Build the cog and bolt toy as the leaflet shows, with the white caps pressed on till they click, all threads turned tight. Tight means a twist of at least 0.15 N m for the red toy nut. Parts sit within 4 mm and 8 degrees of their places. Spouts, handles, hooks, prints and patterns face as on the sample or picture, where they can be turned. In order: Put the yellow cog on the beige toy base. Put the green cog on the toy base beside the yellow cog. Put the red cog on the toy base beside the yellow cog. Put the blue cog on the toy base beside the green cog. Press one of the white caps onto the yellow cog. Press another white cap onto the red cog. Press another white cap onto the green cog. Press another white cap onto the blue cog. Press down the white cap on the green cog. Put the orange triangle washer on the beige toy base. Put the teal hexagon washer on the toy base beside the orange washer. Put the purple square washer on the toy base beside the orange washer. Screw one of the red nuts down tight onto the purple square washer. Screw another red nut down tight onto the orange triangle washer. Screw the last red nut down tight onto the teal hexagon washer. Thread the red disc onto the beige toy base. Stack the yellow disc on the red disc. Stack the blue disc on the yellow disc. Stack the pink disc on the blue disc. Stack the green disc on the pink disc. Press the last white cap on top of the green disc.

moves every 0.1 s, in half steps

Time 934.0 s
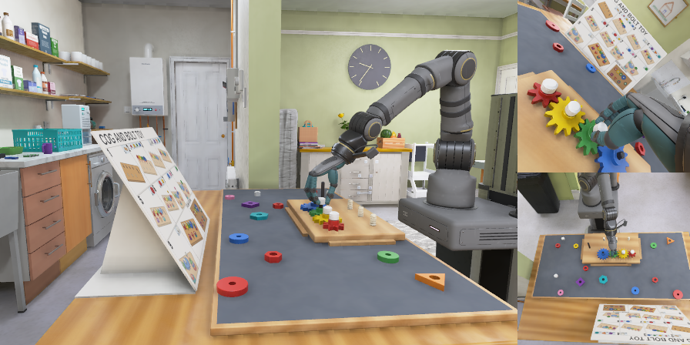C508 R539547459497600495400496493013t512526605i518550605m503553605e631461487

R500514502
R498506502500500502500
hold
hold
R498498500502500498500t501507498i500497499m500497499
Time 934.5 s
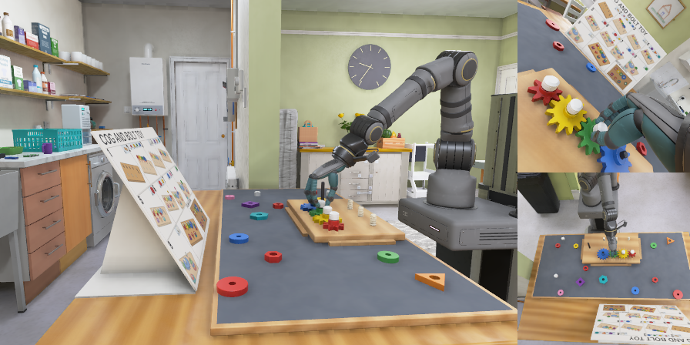C508 R539548459495600496400495493013t512526605i518550605m503553605e631461486

R498494500505500495500t500502500i500499500m500499500
R498486502506500492500t500499500i500501500m500501500
R499478504506500492500t500499500i500501500m500501500
R501474504t500498500i500502500m500502500
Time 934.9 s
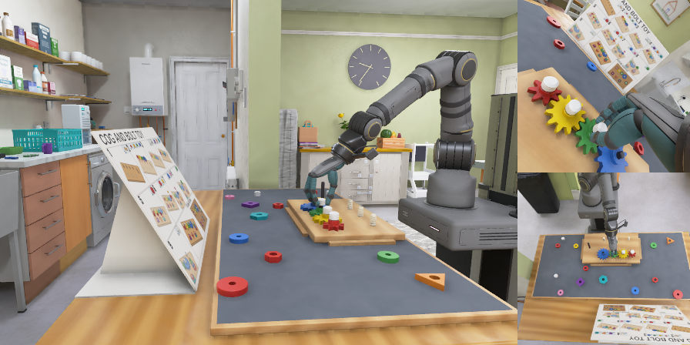C508 R539546459499600499400499493016t512524605i518551605m503554605e630461486

R501474506t500498500i500503500m500503500
Rt500497500i500503500m500504500
R498492502i500504500m500502500
hold
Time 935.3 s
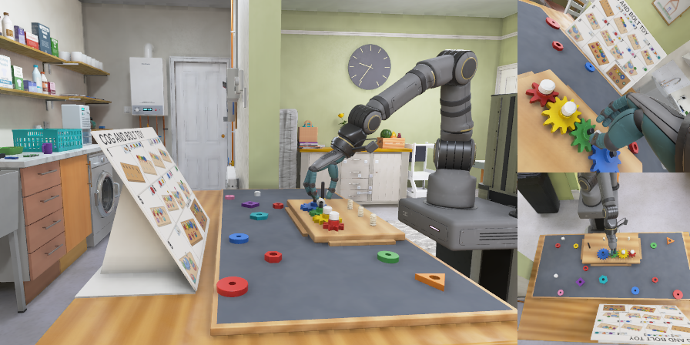C508 R539543460500600500400500493022t512522605i518554605m503557605e631460487

Rt501500500i500503500
hold
Ri500501500
Rt500502500i500499500
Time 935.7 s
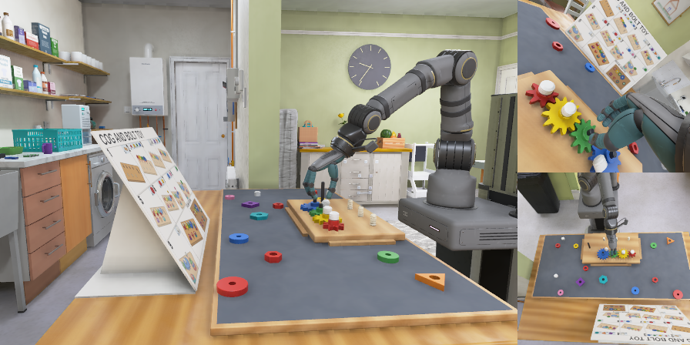C508 R539543460500600500400500493023t512521605i518557605m503557605e631461487

R500500502t500507500i500495500m500495500
hold
R500502502t500506500i500495500m500495500
Rt500506500i500495500m500495500
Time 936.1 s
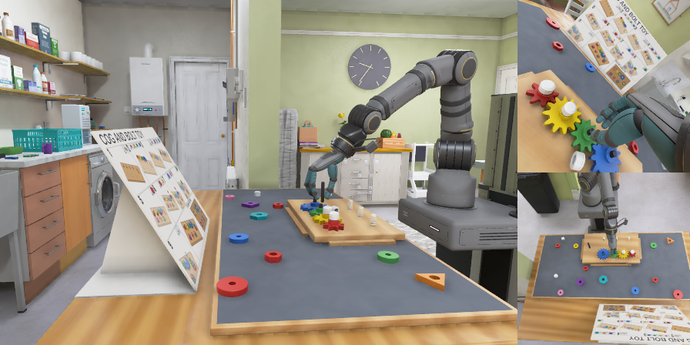C508 R539543460500600500400500493012t513528605i518552605m503553605e631461487

Rt500506500i500495500m500495500
Rt500506500i500495500m500495500
Rt500506500i500494500m500495500
Ri500494500m500495500
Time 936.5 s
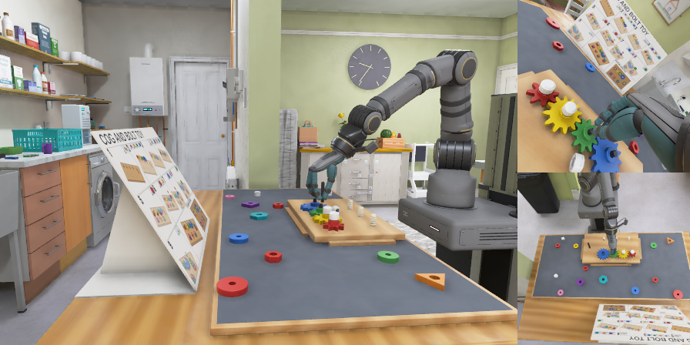C508 R539543460500600500400500493000t513534605i518547606m503547605e631461487

R498502500t500502499
R498508502t501507497i499495498m500498499
R498512502t501510496i499494497m500498498
R498514502t501511496i499493497m501497498
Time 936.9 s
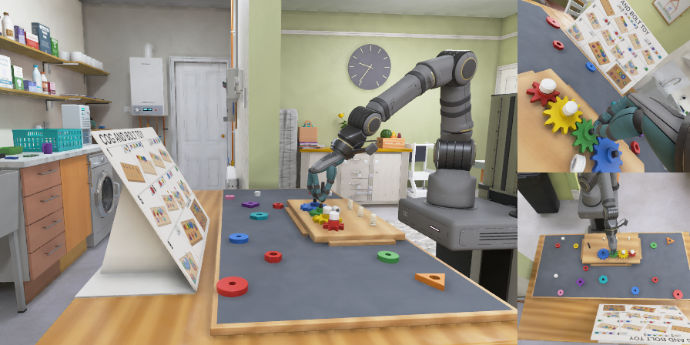C508 R539544460500600500400500493000t512537604i517544606m503543605e631461487

R498514502t501504499i500497499m500499500
R500512502t501504499
R500508502i500496499
R500506502t501507498i499494498
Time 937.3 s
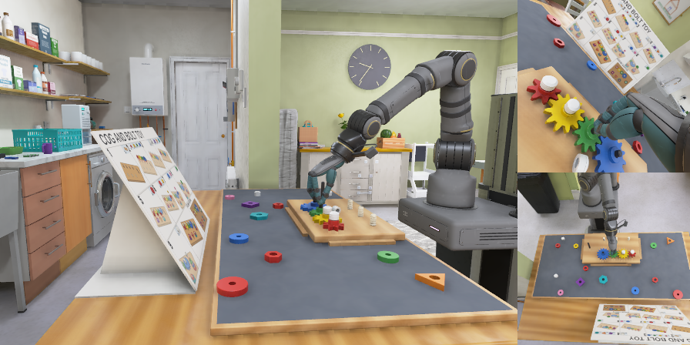C508 R539546460500600500400500493000t512538604i518545606m503543605e630461486

Rt502513495i499489496m501496498
Rt502516494i499488495
Rt502511497i499493497m501497499
R498506500t501507498i499495498m500498499
hold
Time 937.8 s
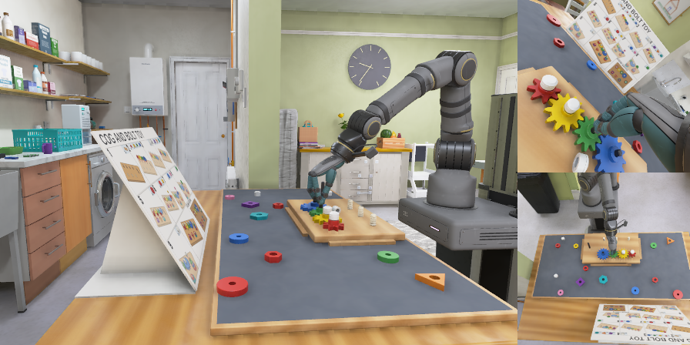C508 R539546460500600500400500493000t512538605i518544606m503543605e630461486

Rt501508498
R500508500t502509497i499493497
R500512500t502510496i499492497m500497499
R498514500t502511496
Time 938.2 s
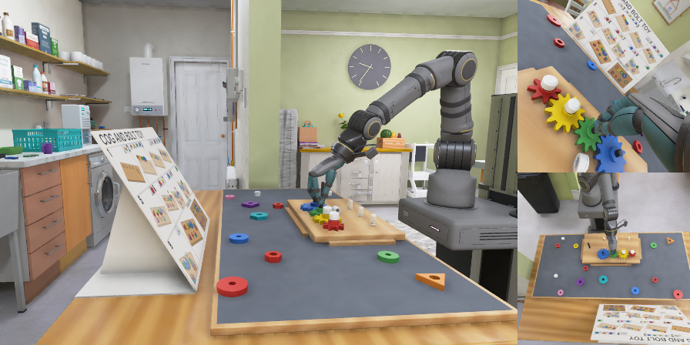C508 R539546460500600500400500493000t511539605i518544606m503544605e630461486

Rt502512495i499491496m501496498
Rt503513495
Rt503514495i499490496
R498512500t503515494
Rt503516493i498489495m500495497
Rt503517493i497489495
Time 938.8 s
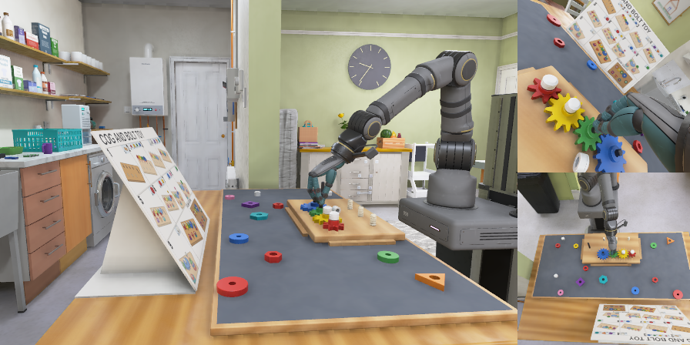C508 R539546460500600500400500493000t512539604i519542605m503544605e630461486

hold
R498504500
R498494502
R498484502
R498478502i500487494
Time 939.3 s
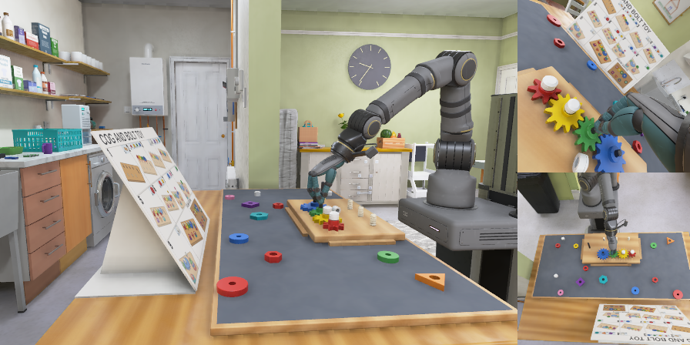C508 R539545460500600500400500493000t510540604i516544606m503544605e630461486

R498482500t503501499i501495499m501498500
hold
R498496500t503510495i500490496m501495498
Rt502509496i499491497m500496498
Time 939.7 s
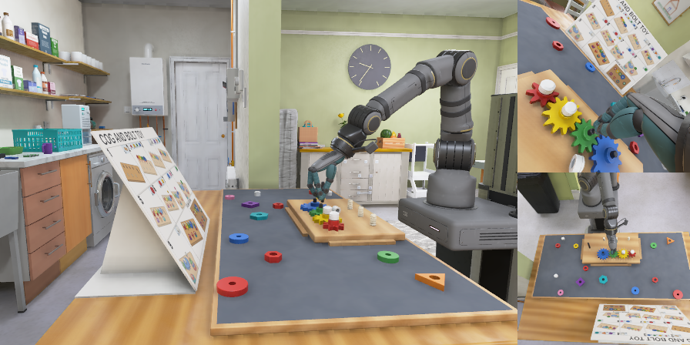C508 R539543460500600500400500493000t511538604i518542605m504543605e631461487

Rt502510496i499492497
Rt503512495i499491496m500496498
Rt503507498i500494498m500498499
Rt502501500i500499500m500500499
Ri500499500
Rt501500500i500499500m500499500
Rt501501499m500499500
hold
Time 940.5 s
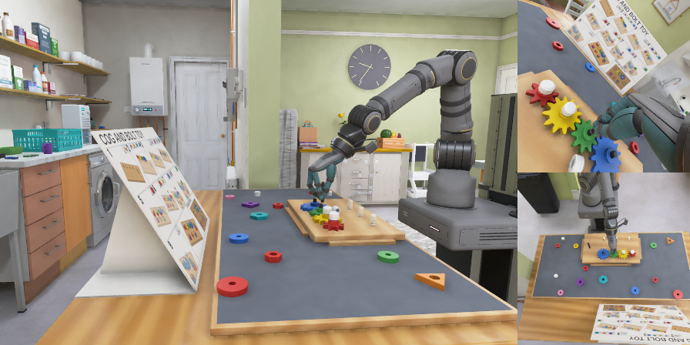C508 R539543460500600500400500493000t511537604i518543606m503543605e631461487

hold
Rt501502499
Rt501503498i500498499
Rt501503499m500499499
R500500502
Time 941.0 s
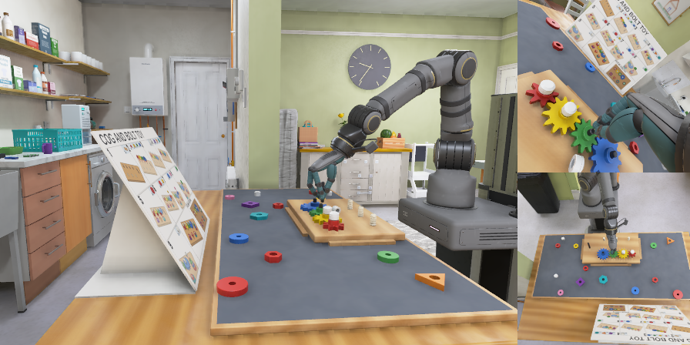C508 R539543460500600500400500493000t511536604i518541605m503543605e631461487

R505500505498496502500t501499500i501503501m500502500
R512500506495490507500t501490501i502512502m500510501
R521500510492482512500t501482500i501519501m500516501
R525502511489478517500t501483500i500519501m500514500
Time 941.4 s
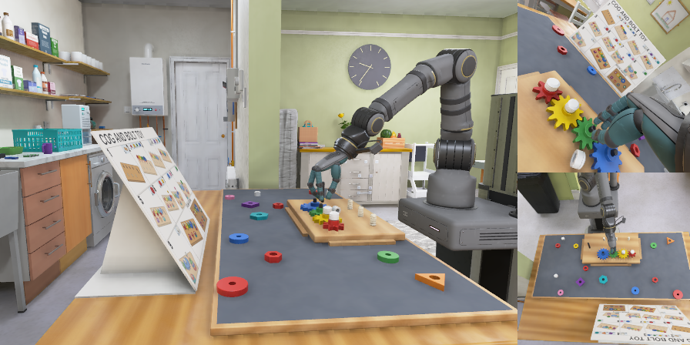C508 R541543460495600497401495486016t512525604i520552607m503554606e633459490

R528502514489476517500i499514500
R530504514489476517500i499506499
R525502513491478516500t500499500
R521500512493482516500i499499498
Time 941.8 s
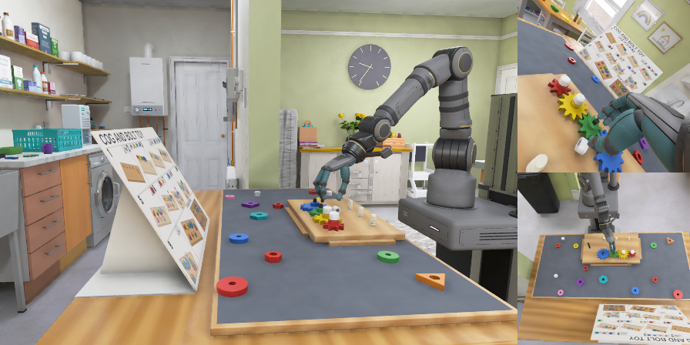C508 R546544462485598489405483473030t512518604i518561606m503560605e636457499

R516498509495486513500t501501500i499499499
R516498507494486512500
R515500505494486510500
R518500506494484512500
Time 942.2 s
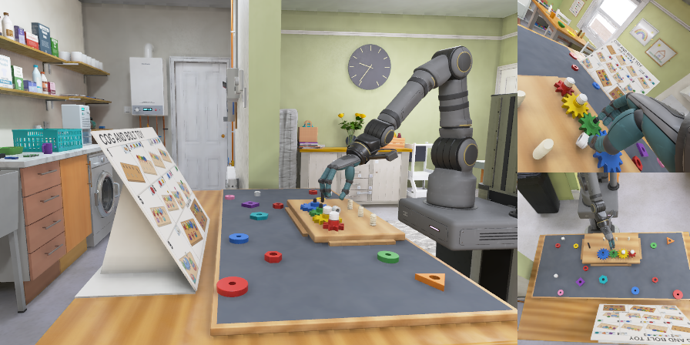C508 R549543463479596485410474465029t513518604i518560605m503560605e638456504

R515502505496488509500
hold
hold
hold
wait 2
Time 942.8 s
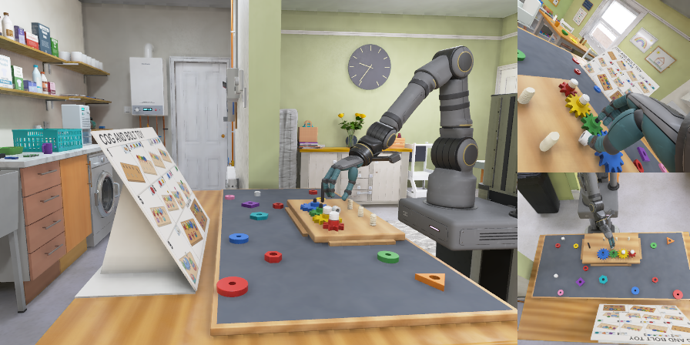C508 R550544464476596482412471462029t513518604i518560605m503560605e639455505

R498508500
R498518500
R498528500
R498532500
